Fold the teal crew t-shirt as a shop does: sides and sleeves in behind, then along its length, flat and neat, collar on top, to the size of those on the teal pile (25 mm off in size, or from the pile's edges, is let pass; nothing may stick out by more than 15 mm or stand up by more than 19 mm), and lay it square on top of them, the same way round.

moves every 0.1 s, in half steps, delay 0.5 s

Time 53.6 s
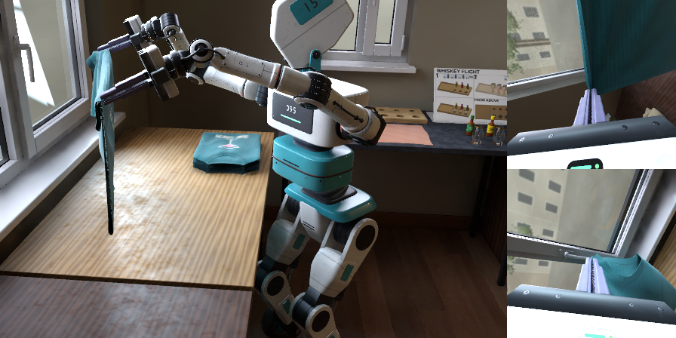C523 R367593712407536506537592512004e447619761 L408593562412538471537592510004e539591584

R498500499 L501500498
R500500497 B500500499
R501500496 L503500497 B500500497
R499500494 L503498497 B500500496
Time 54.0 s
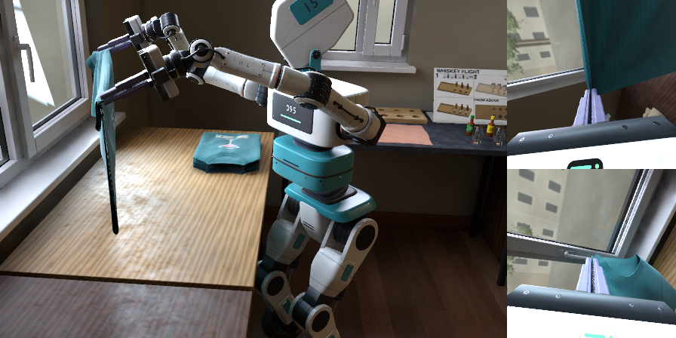C523 R367593712407536506537592512004e447619761 L408593562412538471537592510004e539591584

R498500493 L505498494 B500500495
R498500490502498501500 L508500491500498500500 B500500494
R499498489 L509500489 B500500492
R499498486499498502500 L510498488499496502500 B500500491
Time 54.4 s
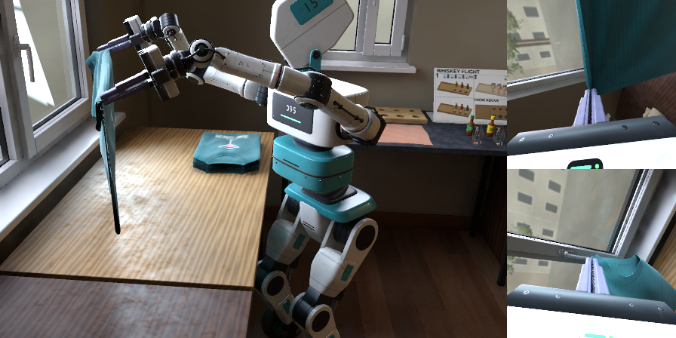C523 R366593712407536506537592512004e447619761 L408593562412538471537593510004e539591584

R497500482497496500500 L511498483 B500500490
R496500476 L514500480500496500500 B500500489
R496498473500496500500 L516500477 B500500488
R496498471500496500500 L519500477500496500500 B500500487
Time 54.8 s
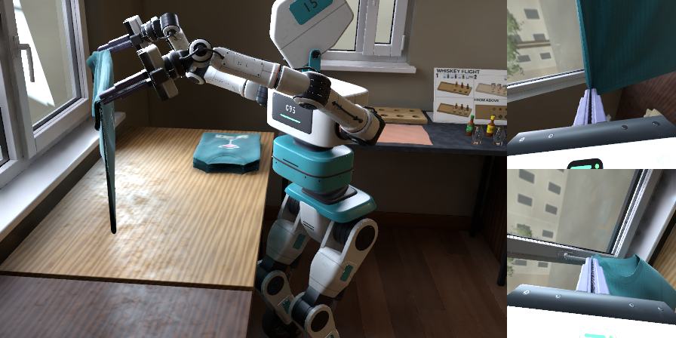C523 R367593713407536507537592512004e448619761 L407593563412538472537592510004e538590583

R497498469499496502500 L520500475500494500500 B500500486
R497500466499494502500 L522500474500494500500e520490488 B500500485
R494500464500494500500 L523500469500494500500 B500500484
R492500462500494500500 L524498468500494500500 B500500483
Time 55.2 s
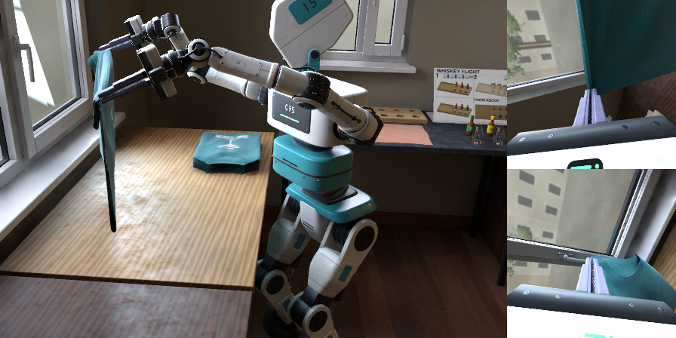C523 R367593715407536507537592511004e449619763 L406593564412538472536593510004e537590582

R493498458500494500500 L527500465500494500500 B500500482
R493498455500494500500 L529500465499494502500 B500500481
R494498454499494502500 L531498463500494500500 B500500480
R494500451499492502500 L530498460498492499500 B500500479
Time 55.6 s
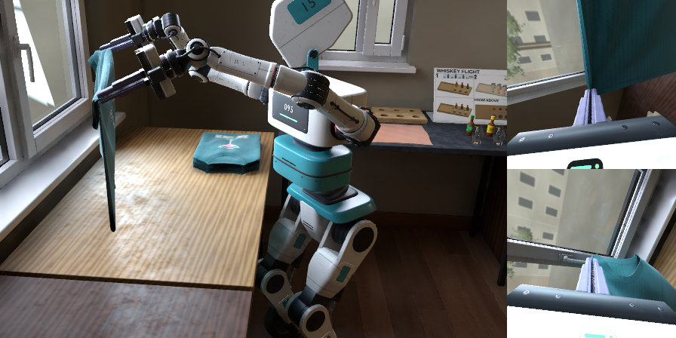C523 R367593717407536508537592511004e451618764 L405593565412538473537593510004e537589580

R492502450500492500500 L532500459500492500500e528492485 B500500479
R489500447500492500500 L533500457500492500500 B500500479
R490498443499490502500 L535498454500492500500 B500500478
R493498442499490502500 L535500451500492500500 B500500477
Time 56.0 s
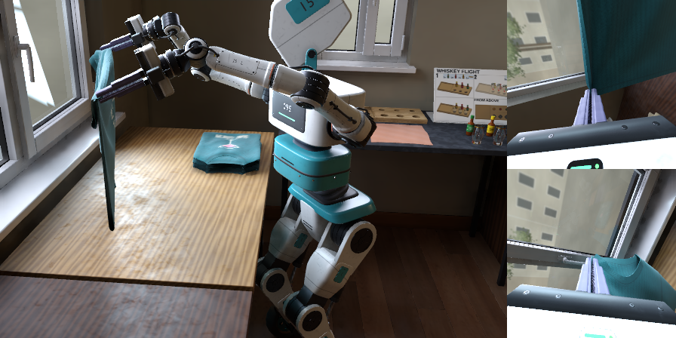C523 R367593718407537509537592511004e453617765 L404593566411537474536593509004e536588577

R492500444500492500500 L535500454500492500500 B500500477
R489500441500492500500 L537500453500490500500 B500500477
R490498437499490502500 L536500450500490500500e532496480 B500500477
R491498438499490502500 L536500450498490499500e537496481 B500500476
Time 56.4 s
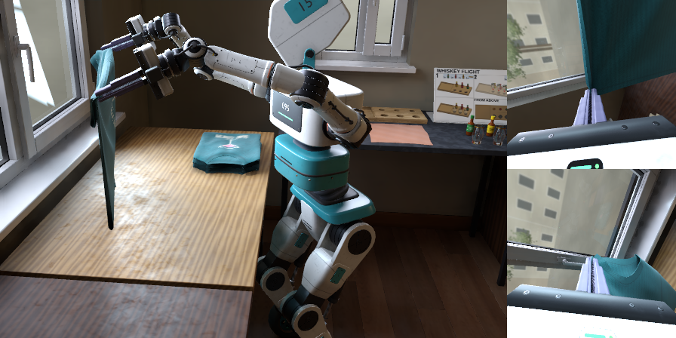C523 R367593720407536510537592511004e456616765 L403593568411538474537593509004e535587574

R490500440500492500500 L538498451498490499500e535500480 B500500476
R490500440500492500500 L539500449500492500500e532504477 B500500476
R490498437500490500500 L539500447500490500500e535506477 B500500476
R490498437499490502500 L538500448500490500500e533506478 B500500476
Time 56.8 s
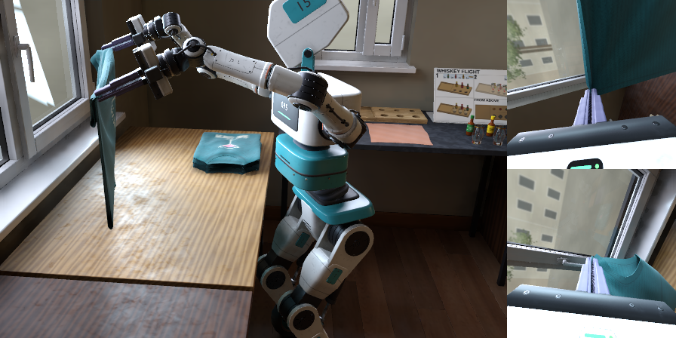C523 R368593720407536510537592510004e459615766 L403593568411538475537593509004e534588571

R490500437499490502500 L539498449500490500500e533504478 B500500476
R490502437500490500500 L541500448500490500500 B500500476
R490500437500490500500 L538500448500490500500 B500500476
R490498437499490502500 L538500448500490500500 B500500476
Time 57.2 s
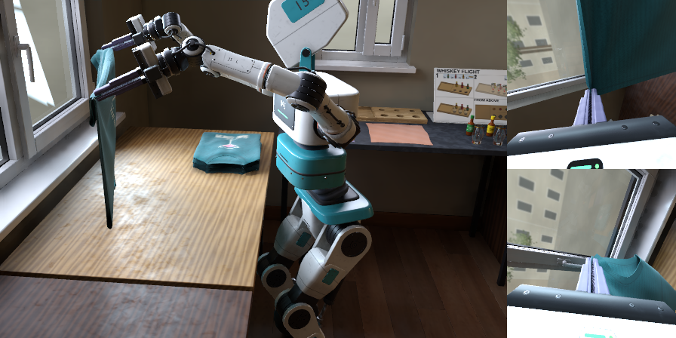C523 R368593721407536511537592510004e462613765 L403593569411538475537593508004e533588568

R490498437499490502500 L538498448499490502500 B500500477
R490500437500490500500 L539500449500492500500 B500500478
R490498437500490500500 L538500451498492499500e532508483 B500500478
R490500440500492500500 L535498451498490499500e531506484 B500500478
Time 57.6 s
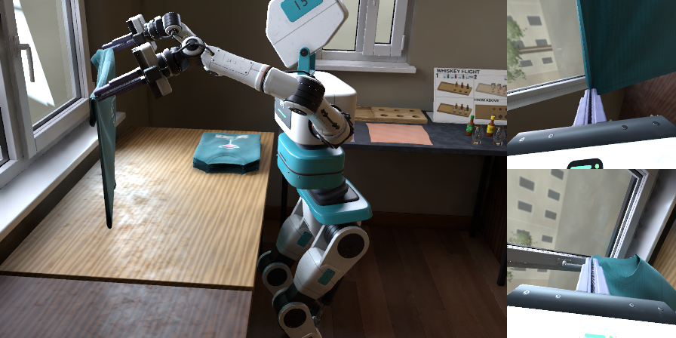C523 R368593722407536510537592510004e466612765 L402593569411538475537593509004e532589565

R491500445499492502500 L535500454500490500500e528510482 B500500479
R489498444500492503500 L534500453500492500500e528514482 B500500480
R490500443500492500500 L534500453500492500500e527514483 B500500480
R491498445500492500500 L533500454500492500500 B500500481
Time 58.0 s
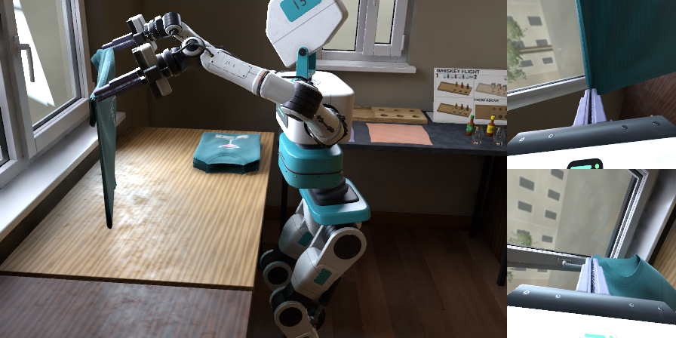C523 R368593721407536510537592510004e469610763 L402593569411538475537593509004e530592562

R492498450499492502500 L532498459500492500500 B500500482
R492500450499492502500 L532500459500492500500 B500500483
R493500452500492500500 L530500460500492500500 B500500483
R493498455500492500500 L528500463499492502500 B500500484
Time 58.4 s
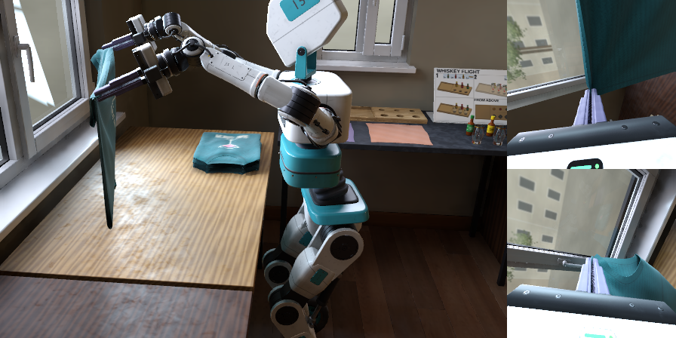C523 R368593721407536510537592510004e473609761 L403593569411538475537593508004e528595560

R493498458500494500500 L527498465499492502500 B500500485
R493500458500494500500 L525498466500494500500 B500500487
R493500458499494502500 L524500468498494499500 B500500488
R494500464499494502500 L523500469498494499500 B500500489
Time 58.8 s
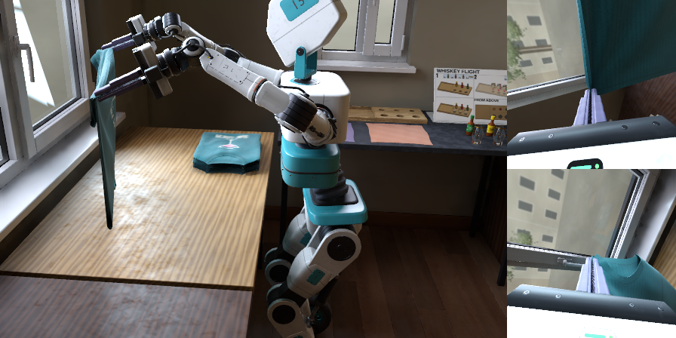C523 R368593720407536510537592510004e476608759 L403593568411538475537593509004e526598558

R494500469500496500500 L520500473500494500500 B500500489
R496498471500496500500 L518500476 B500500491
R496498473500496500500 L516500477500496500500 B500500492
R496498473499496502500 L517500480500496500500 B500500493
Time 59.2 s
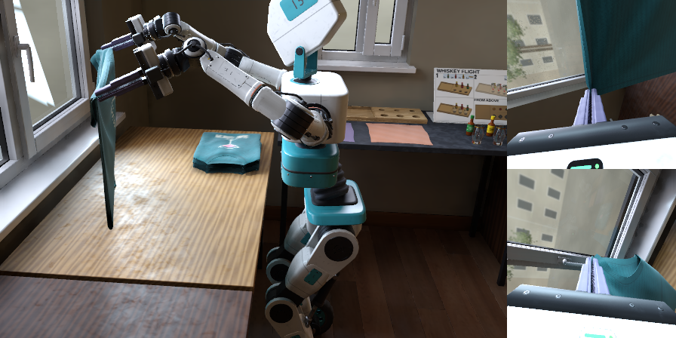C523 R368593720407536509537592511004e479607756 L403593568411537474536593509004e524602557

R497498479499496502500 L514498483500496500500e512504495 B500500494
R497500482 L511498483e511500496 B500500496
R499500486500498500500 L510500488500498500500 B500500497
R499500489 L508500491
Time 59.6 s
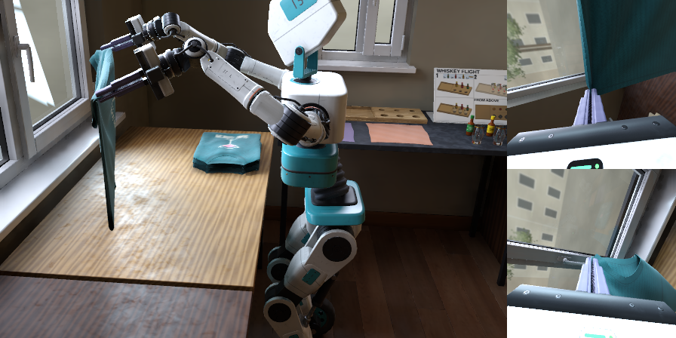C523 R367593718407536509537592511004e480606753 L404593567411538474537593509004e523605556

R499500492 L505500494499498502500
R499498492 L505500494
R499498494500498500500 L504500493500498500500
hold
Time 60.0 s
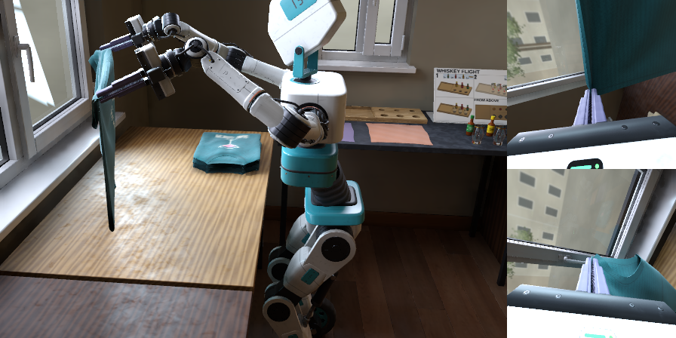C523 R367593717407536508537592511004e481606752 L405593565411538473537593509004e523606555

hold
hold
hold
hold
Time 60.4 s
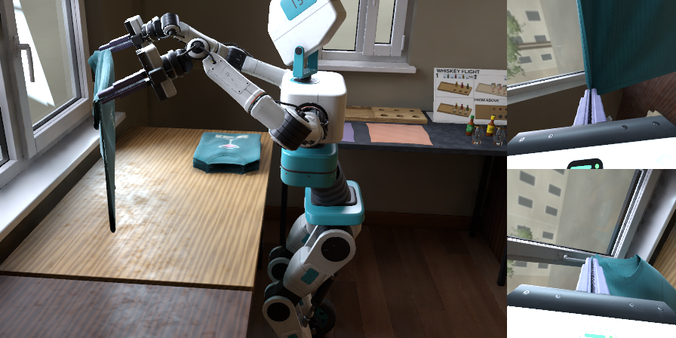C523 R367593715407536508537592511004e482605750 L406593564411537472536593509004e523608555

hold
hold
hold
hold
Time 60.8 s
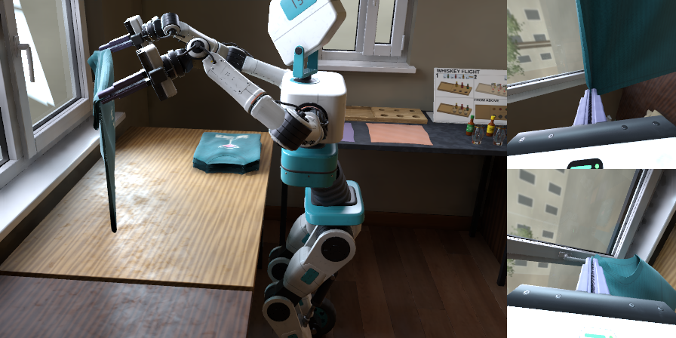C523 R367593715407536507537592512004e482605750 L406593564412538472537593510004e523608555

R502494507499504504500 L485494503497502503500
R503490513496506507500 L466488506498504506500e481494507
R500488518496510507500 L454486509498506506500e475492511
R501484521498512506500 L448484509498508506500
R503480521499512507500 L447482508496510507500
R503482521499514507500 L444480511498510509500
R502484523499516507500e507484495 L439482514498510509500
R503484521498514509500e504482498 L437484513497510510500
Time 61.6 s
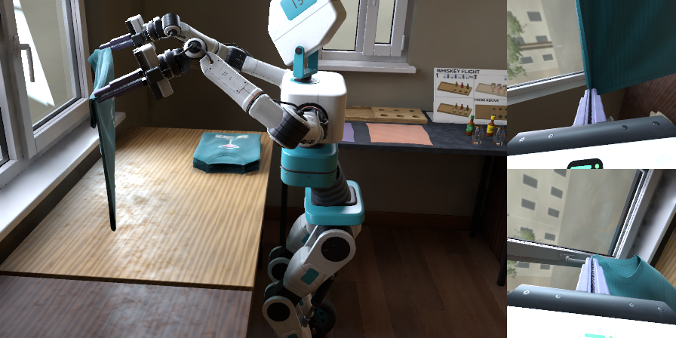C523 R367592716406534509534593510004e482606752 L403592564411536473535593509004e521607556

R503484521498514509500e504486498 L437484513500510510500
R502488520498514506500e505488491 L439486514498510509500
R502490520499514507500e504490493 L440490516498510509500
R502492517499512507500e502492494 L444492514501510508500
